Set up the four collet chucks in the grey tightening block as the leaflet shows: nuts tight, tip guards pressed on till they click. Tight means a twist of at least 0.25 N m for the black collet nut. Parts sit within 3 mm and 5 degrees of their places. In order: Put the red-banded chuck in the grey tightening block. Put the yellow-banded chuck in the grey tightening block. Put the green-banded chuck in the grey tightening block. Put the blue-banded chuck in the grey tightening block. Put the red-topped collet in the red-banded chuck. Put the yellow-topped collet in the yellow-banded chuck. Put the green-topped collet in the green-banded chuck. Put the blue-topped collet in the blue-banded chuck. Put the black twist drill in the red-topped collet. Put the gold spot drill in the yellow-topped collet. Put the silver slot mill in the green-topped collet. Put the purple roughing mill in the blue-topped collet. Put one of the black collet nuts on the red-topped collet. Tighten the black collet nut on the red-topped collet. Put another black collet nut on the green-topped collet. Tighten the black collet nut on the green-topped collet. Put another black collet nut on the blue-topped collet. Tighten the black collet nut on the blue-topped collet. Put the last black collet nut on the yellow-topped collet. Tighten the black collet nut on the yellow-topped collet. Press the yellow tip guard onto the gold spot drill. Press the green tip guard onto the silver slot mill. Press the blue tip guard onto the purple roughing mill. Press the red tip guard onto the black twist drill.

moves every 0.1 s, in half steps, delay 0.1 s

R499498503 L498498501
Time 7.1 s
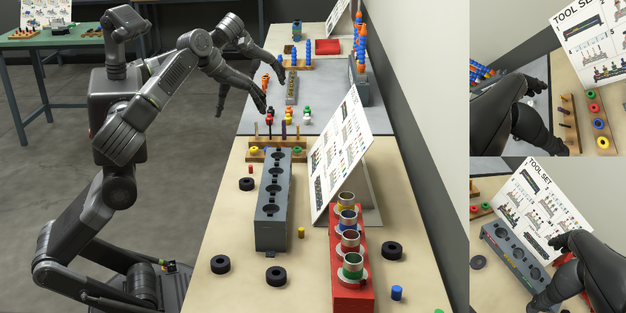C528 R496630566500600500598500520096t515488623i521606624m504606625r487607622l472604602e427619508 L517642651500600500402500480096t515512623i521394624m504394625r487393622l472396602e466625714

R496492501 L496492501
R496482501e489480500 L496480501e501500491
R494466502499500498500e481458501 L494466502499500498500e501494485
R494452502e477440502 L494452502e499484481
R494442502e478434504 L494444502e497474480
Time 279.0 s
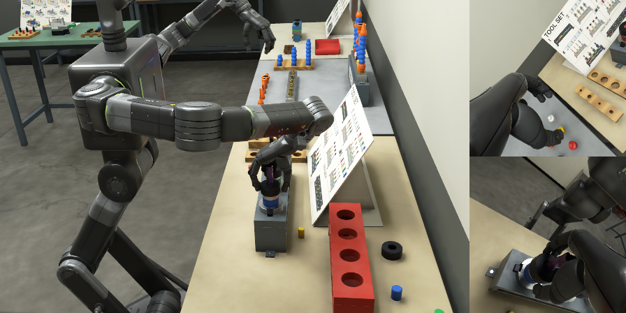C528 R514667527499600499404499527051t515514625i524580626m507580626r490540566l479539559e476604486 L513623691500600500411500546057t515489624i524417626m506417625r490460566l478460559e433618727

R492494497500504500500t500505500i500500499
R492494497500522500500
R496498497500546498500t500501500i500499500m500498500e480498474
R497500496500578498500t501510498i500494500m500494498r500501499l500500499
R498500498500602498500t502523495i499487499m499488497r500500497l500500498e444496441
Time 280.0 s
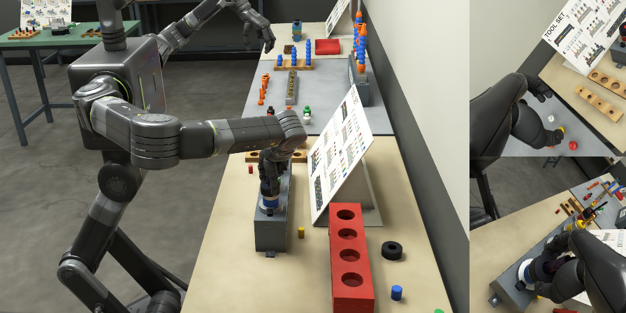C528 R513666527499600498509502600042t515519624i524576625m507576625r490540560l479540555e452603465 L513623691500600500411500546057t515489624i524417626m506417625r490460566l478460559e433618727

R500498500502598498500t502517497i499492499m500491499r500501497l500500498e438472470
R502498500500588498500t501513498i499495499m500494499l500500498
R502500500500580498500t501511499i499496500m500495499r500501498l500501498e466462490
R502500498500572498500t501510499
R500500498500568500500t501510498m499496499r499501499l500501499e486482498
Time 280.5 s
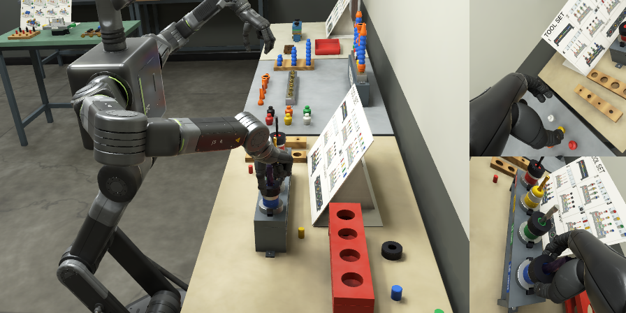C528 R513666527499600499570501571044t515518625i524576626m507576625r490541557l479541552e441595461 L513623691500600500411500546057t515489624i524417626m506417625r490460566l478460559e433618727

R502500498500570500500i500497499l500501499e491512495
R502500498500574500500m500496499r500501499
R502500498500576500500t502513498i499495499m500494499r500502499
R504498497498584498500t502518497i499492499m500492498
R504498497498594498500t502520496i499491499m500491498
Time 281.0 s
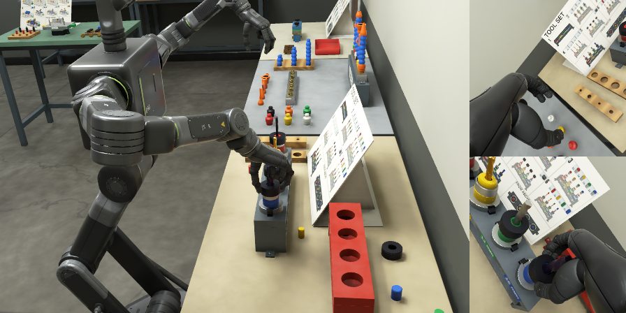C528 R513666527498600499598502521043t515518624i524576625m506576625r490543556l478542551e443597461 L513623691500600500411500546057t515489624i524417626m506417625r490460566l478460559e433618727

R504498497500604498500
R503500496500612498500t501518496i499492499e588490553
R503500496498616498500t501517497i499493499
R503498496498620500500e599494580
R501498496498600500500t501516497i499494499m499494498
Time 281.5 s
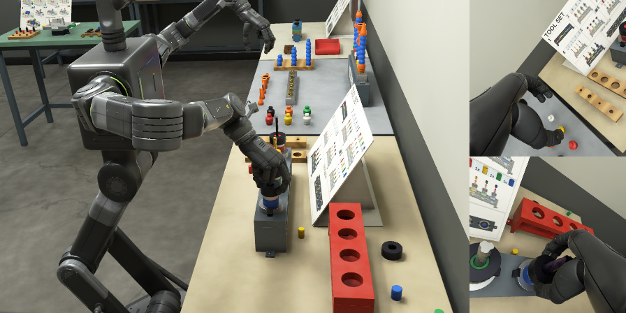C528 R513666527499600500575500434043t515517624i524575625m507575625r490543556l478542551e463596474 L513624691500600500411500546057t515489624i524417626m506417625r490460566l478460559e433618727

R501498496498558500500i499495499
Rt502515498m500495499
hold
hold
R500500498500500500500i499496500
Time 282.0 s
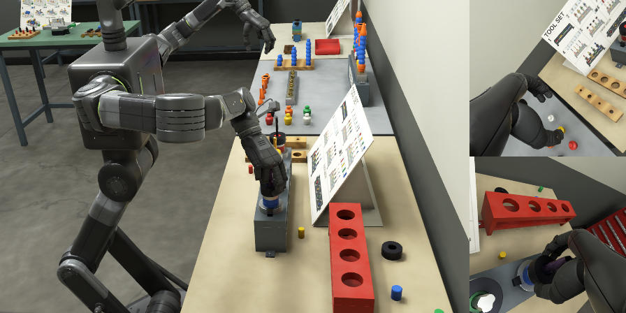C528 R513666527500600499556499417043t514517625i524575625m507575625r490543556l478542551e468596479 L513623691500600500411500546057t515489624i524417626m506417625r490460566l478460559e433618727

hold
hold
hold
R500500498500500500500
hold
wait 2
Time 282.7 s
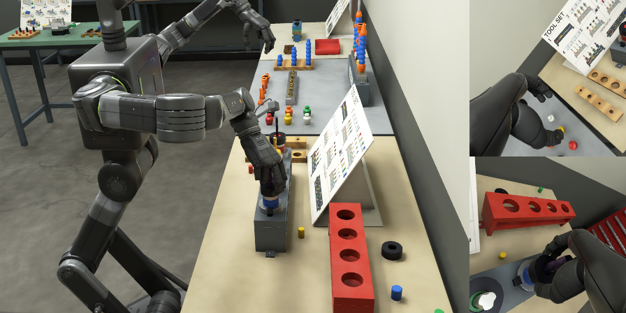C528 R513666527500600499556499417043t514518625i524576626m507576626r490543556l478542551e468596479 L513624691500600500411500546057t515489624i524417626m506417625r490460566l478460559e433618727

hold
R501500496500500502500t501508499i500497499m500497499
R501500494500496502500t500499500i500499500m500499500
R501498494500478502500i500501500m500501500
R501500494500456502500t500499500i500502500m500502500
R499500496500424502500t500499500i500503500m500503500
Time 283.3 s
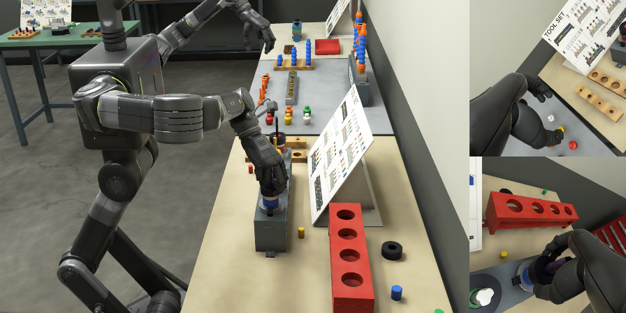C528 R513666527499600499567500426048t515514625i524576625m507577626r490543556l478542551e465596476 L513624691500600500411500546057t515489624i524417626m506417625r490460566l478460559e433618727

R499500496502398500500t499499500i500504500m500504500e419500436
R498498498502384500500m500502500
R498498498502384500500
R498498500502392500500e420504456
R500498500502404500500t500501500r500500503l500499501
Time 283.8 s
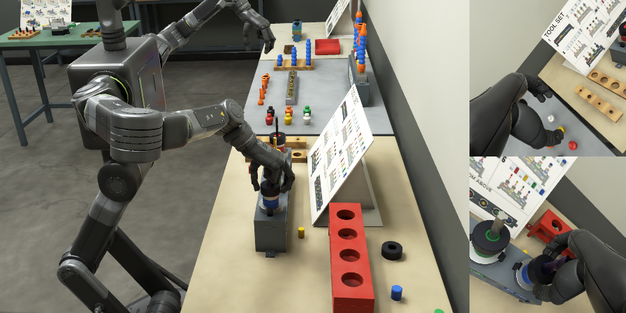C528 R513667526498600498600502507052t514513625i524580625m507580626r490543556l478542551e445597462 L513623691500600500411500546057t515489624i524417626m506417625r490460566l478460559e433618727

R500498502502414500500i500499500r500498506l501498505e464486487
R500498500502420502500r500499504l500499504
R502496500504426499500r500498505l500499502
R502498498504428499500r500499504l501498503e499524496
R500500498502426500500r500498503
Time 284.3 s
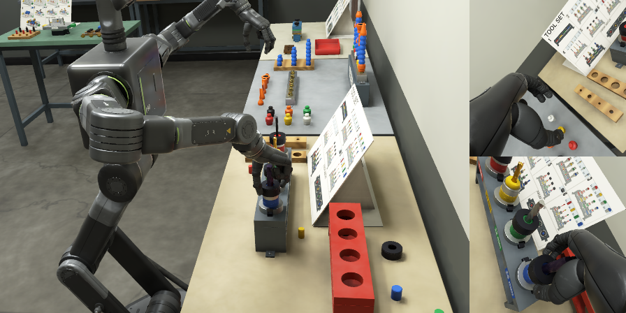C528 R513666527499600499573502568051t514514625i524579625m507580626r490541563l478539556e441597460 L513623691500600500411500546057t515489624i524417626m506417625r490460566l478460559e433618727

R500500498502424500500r500500502
R500498500502420500500r500500502l500500501
R500498500502406502500
R498498500500392502500l500501501
R498500500502382502500e581512548
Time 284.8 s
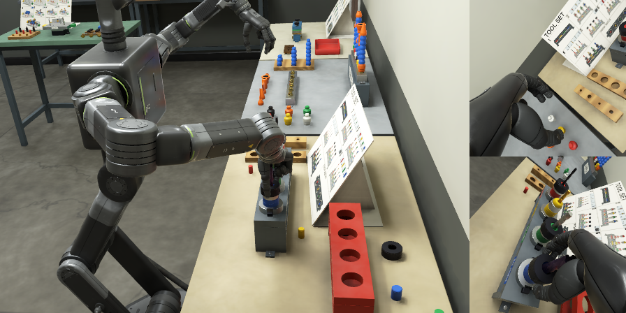C528 R513666526499600499508501600051t514514625i524579625m507580626r490540566l479538558e450604464 L513623691500600500411500546057t515489624i524417626m506417625r490460566l478460559e433618727

R498500500502380500500l500501501
R500498500500380500500
R500498498500382502500e582502572
R498500498498380502500
R497498496498386500500
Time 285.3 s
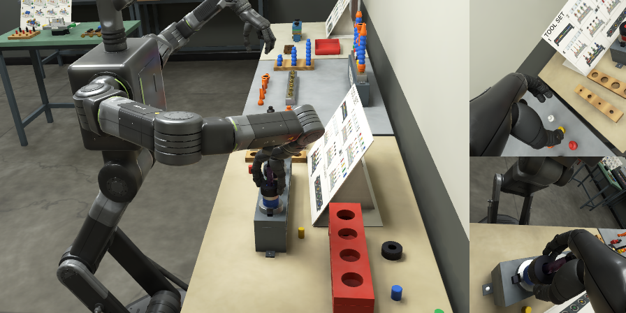C528 R513667527499600500420499560051t514514625i524579625m507580626r490540566l479539559e470605479 L513624691500600500411500546057t515489624i524417626m506417625r490460566l478460559e433618727

R497498496498422500500e538492545
R499498496498466500500
R499498494498492500500
hold
hold
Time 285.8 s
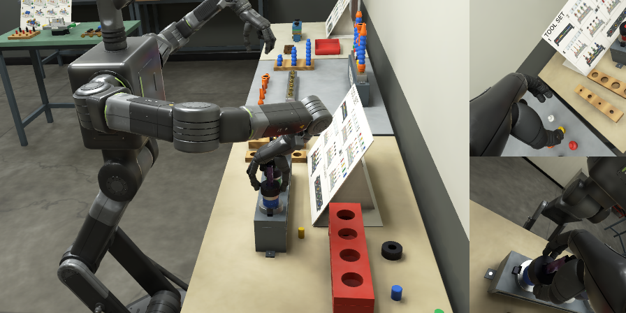C528 R513666527499600500404499528051t514514625i524579625m507580626r490540566l479539559e475605485 L513624691500600500411500546057t515489624i524417626m506417625r490460566l478460559e433618727

R498500498t501505500i500495500m500494500
R498500498500504498500
R498500498500522498500t500501500i500496500
R498500498500546500500t500508499m500497499r500500499
R500500498500578500500t502519496i499493498m499493497r500500497l500500498
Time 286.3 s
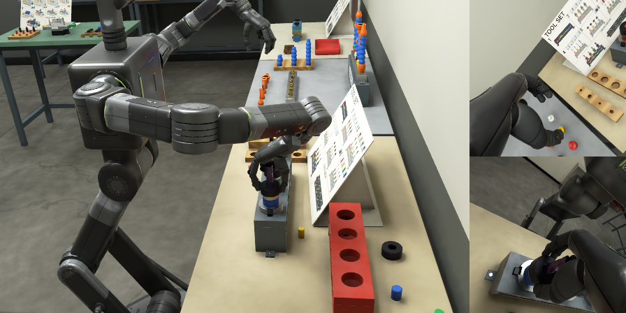C528 R513667527499600499409500542045t515516625i524575626m507576626r490540566l479539559e473605482 L513624691500600500411500546057t515489624i524417626m506417625r490460566l478460559e433618727

R500500498500602498500t503526494i499489498m499489496l501500497e444502443
R500498498500614498500t502522495i499490498m499490497r500500497
R498498498500618498500i499489498m500488497r500500497l501501497e416492430
R500498498500620498500t502518496m500489497r500500497
R500498498500618498500t501517497i499490499m500490498r500500497l500500498e412482443
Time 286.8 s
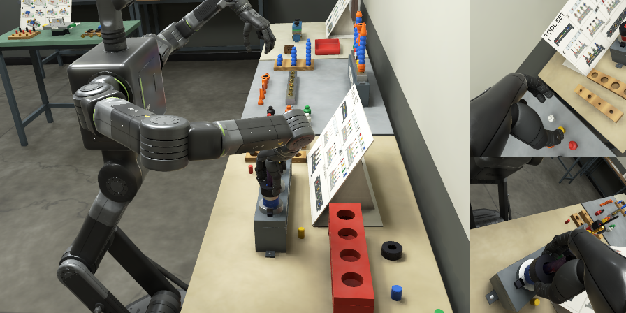C528 R513667527499600499480501598042t515518624i524575625m506576625r490540561l479540555e456605467 L513624691500600500411500546057t515489624i524417626m506417625r490460566l478460559e433618727

R502498498500608498500t501516497i498491499r500500497l500500498
R502498498500602498500t501515497i498492499m500491498l500500498e435472468
R501500496500592498500t501514498i499493499m500492499r500501497l500501498
R501498496500582498500t501512498m500493499e464464489
R501500496498574498500l500501499
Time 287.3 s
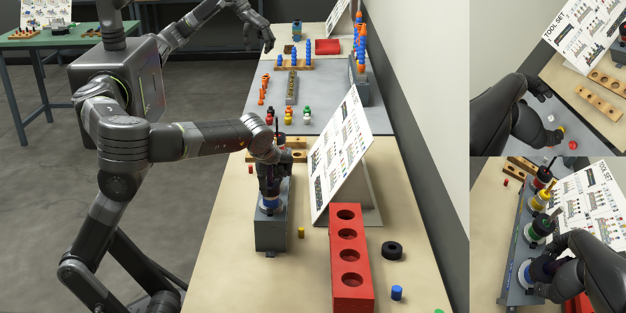C528 R513667527499600500564501577043t515518624i524575625m507576626r490541557l479541552e442599460 L513624691500600500411500546057t515489624i524417626m506417625r490460566l478460559e433618727

R501500496498572498500t501510498i499494499r499501499l500501499e488488498
R501500496498572500500m499494498
R501500496500574500500i499495499r500502499
R501500496498578500500t500512498i499494499m499493498
R501498496498586498500t500514498i499492499m500492498
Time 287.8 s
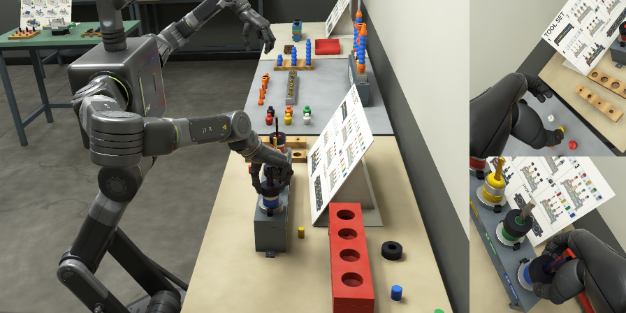C528 R513667527499600499595501530043t516517624i524575625m506576625r490543556l478542551e442597460 L513624691500600500411500546057t515489624i524417626m506417625r490460566l478460559e433618727

R501498496498596498500t500516497m500491498
R501498494500606498500e576494544
R501498494500612498500
R501498494498618500500t500515498m500493499e598492570
R501498494498620500500e595496578
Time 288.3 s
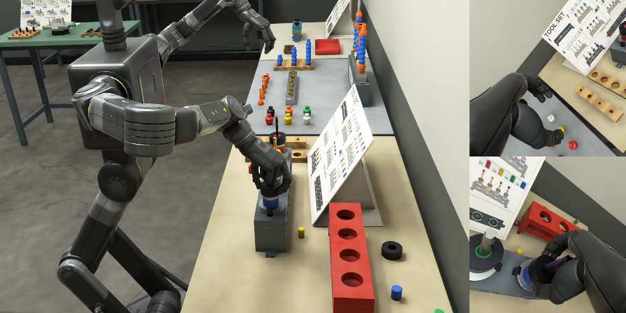C528 R513667527500600500583500445043t516517624i524574625m507575625r490543556l478542551e460597471 L513624691500600500411500546057t515489624i524417626m506417625r490460566l478460559e433618727

R499498496498588500500t499514498i498495499m500494499
R497498496498544500500t500513498i499496499m499496498
Rt501512498i499497499
R497498494t502511499m500496499
Rt501513498
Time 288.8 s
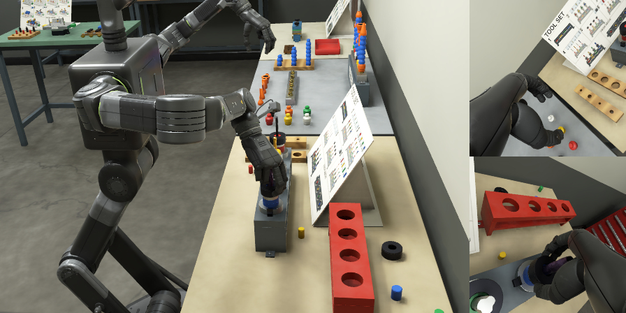C528 R513667526500600499556499417044t515516624i524574625m506574625r490543556l478542551e468597478 L513624691500600500411500546057t515489624i524417626m506417625r490460566l478460559e433618727

R498498498500500500500t501515498i499495500m500495499
hold
Rt500515498
Ri499494499
Rt500511499i499496499m500496499
R499500496t500504500i500499500m500499500
R499500496500496502500t500499500i500501500m500501500
R499500496500478502500t500499500i500501500m500501500
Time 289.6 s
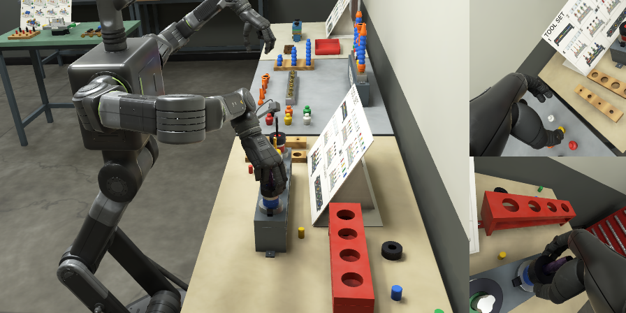C528 R513667526500600499556499417045t515515625i524575626m506575626r490543556l478542551e468597478 L513624691500600500411500546057t515489624i524417626m506417625r490460566l478460559e433618727

R499500496500454502500t500499500i500502500m500502500
R499500496502424500500t500498500i500503500m500503500
R500498498502398500500t500498500i500503500m500503500e419500436
R498498498502384500500
R498498500502382500500t500500499i500502500m500501500r500499502l500499501
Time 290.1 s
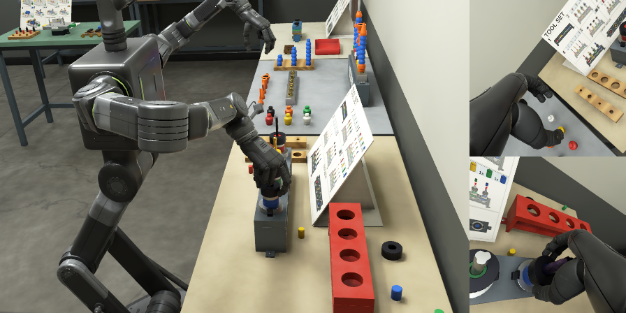C528 R513667526499600499592501460051t515512625i524578626m506579626r490543556l478542551e453597466 L513624691500600500411500546057t515489624i524417626m506417625r490460566l478460559e433618727

R498498500502396500500t500502500r500498504l500499504e422502456
R500498500502406500500r500499503l500499503e444488475
R502496500502414500500r500499506l501499505
R502498500502422502500
R502496500502428500500r500499505l501499504
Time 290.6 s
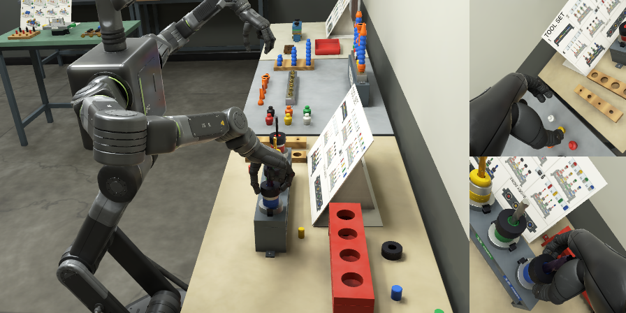C528 R513667526499600498591502542051t516514625i524580626m506579626r490541562l479540556e441596460 L513624691500600500411500546057t515489624i524417626m506417625r490460566l478460559e433618727

R502498498502428500500l500500502e499520496
R500498498502426500500l500500502
R500500498502424502500
R500500500502420500500
R500500500502408500500
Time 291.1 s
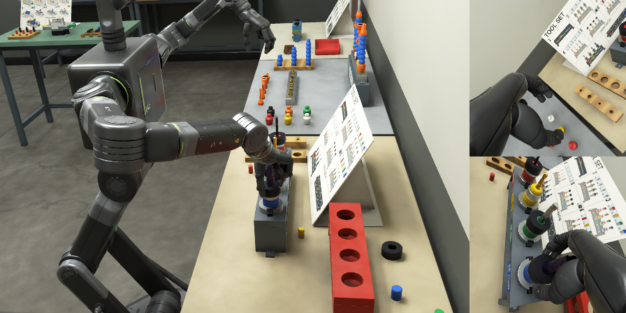C528 R513667526499600498549502587051t516514625i524580626m506579626r490540566l479539560e444602461 L513623691500600500411500546057t515489624i524417626m506417625r490460566l478460559e433618727

R498498500502392502500e569520535
R498498500502384502500
R500498500502382502500e586510557
R498500498500382502500
R498500498500382502500e580498570
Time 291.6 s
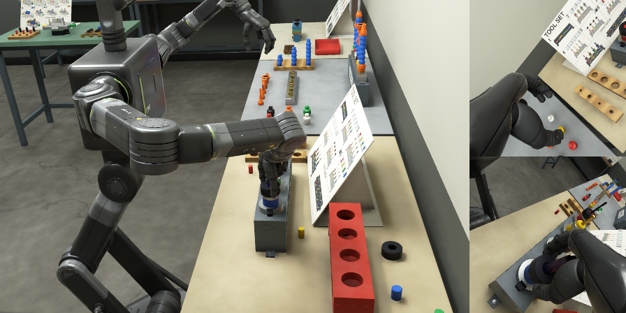C528 R513667527499600500460500592051t516514625i524580626m506579626r490540566l479539560e462606472 L513624691500600500411500546057t515489624i524417626m506417625r490460566l478460559e433618727

R498500498500382500500
R500498498498386500500
R499498496498422500500
R499498496498464500500
hold
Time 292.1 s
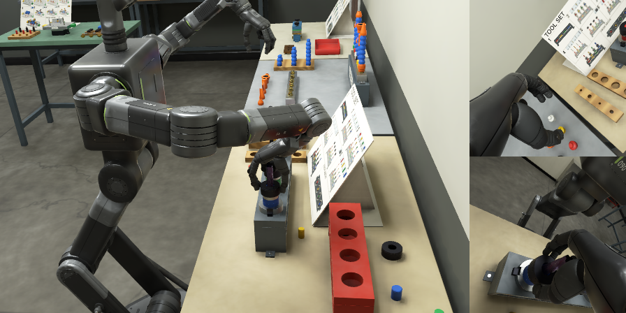C528 R513667527499600500405499530051t516514625i524580626m506579626r490540566l479539560e474606484 L513624691500600500411500546057t515489624i524417626m506417625r490460566l478460559e433618727

hold
hold
hold
hold
R498498498
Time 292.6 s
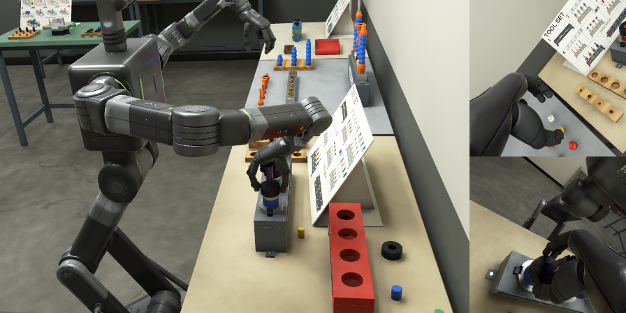C528 R513667527499600499405499530051t516514625i524580626m506579626r490540566l479539560e474606484 L513624691500600500411500546057t515489624i524417626m506417625r490460566l478460559e433618727

R496498497
hold
R497500496
hold
hold
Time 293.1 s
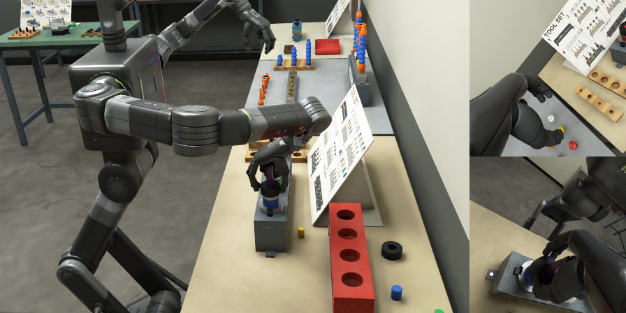C528 R513667526499600499405499530051t516514625i524580626m506579626r490540566l479539560e474606484 L513624691500600500411500546057t515489624i524417626m506417625r490460566l478460559e433618727

R500498500t499505500i500495500m500495500
R500498500500504500500e500490502
R500498500500522500500t500501500i500499500m500499500
R498498500500546500500t500508499i500498500m500497499l500500499
R498500498500578498500t501517497i499493499m500493498r500500497l500500497
R498498498500602498500t502524495i499489498m499489497e444502441
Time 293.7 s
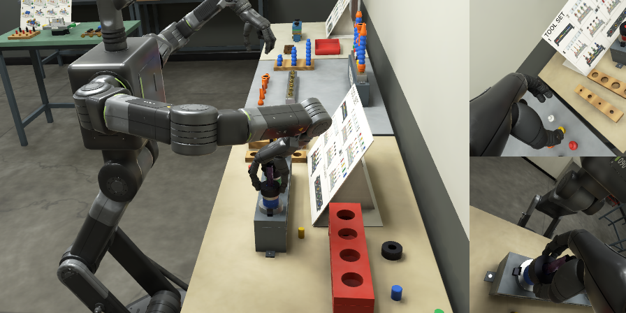C528 R513667527499600499413500549045t515517625i524576626m507576625r490540565l479539559e471606480 L513624691500600500411500546057t515489624i524417626m506417625r490460566l478460559e433618727

R498498498500614498500t502521495i499491498m499490497r500500497l501500497
R498498498500616498500i499489498m500488497r500500497l501501498e421492434
R498498498500618498500t502518497i499490499m500490498l501501498
R500498498500616498500t502516497i499491499r500500497l500500498e414486445
R500498498500610498500t502515497i499492498m500491498l500500498
